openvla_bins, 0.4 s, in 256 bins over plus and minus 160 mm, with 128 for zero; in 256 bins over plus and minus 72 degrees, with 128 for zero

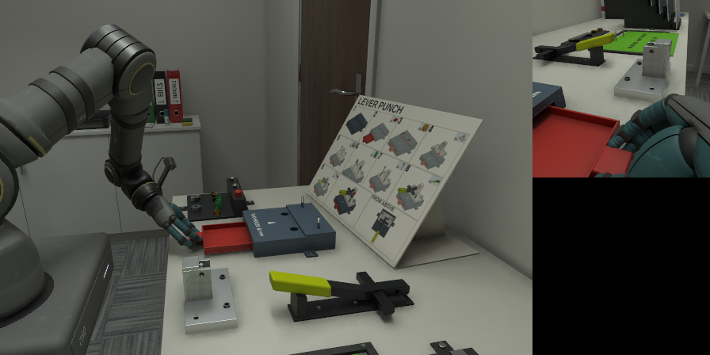R -146 120 816, 71 62 33, 18 30 -94, 23, tips 12 21 104, 18 57 105, 3 57 105. Base. Camera 385, -1 -95 -31

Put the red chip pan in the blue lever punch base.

173 125 136 128 128 128 25 127 133 127 128 125 127 129 127 128 128 128 128
